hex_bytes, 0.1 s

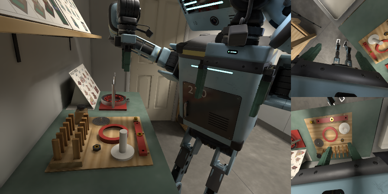R -72 101 620, 0 100 0, 28 0 -96, 51. L 186 111 324, 0 100 0, -69 0 72, 110. Base. Camera 494, 3 34 94, 100 -8 0

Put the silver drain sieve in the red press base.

79875F8CB801803A63A35800800800800800800000800800800
